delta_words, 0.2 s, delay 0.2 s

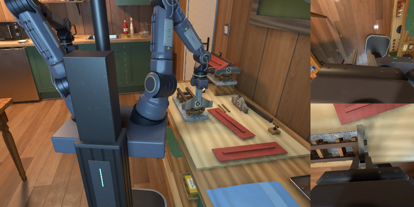R 223 467 1000, 0 100 0, 16 0 -99, 16. L -482 327 1142, 0 100 0, 99 0 -10, 29. Base. Camera 610, -1 44 90, 100 1 0

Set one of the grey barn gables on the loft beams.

R right 0 tipaway 0 open 13 L right 0 B500500500
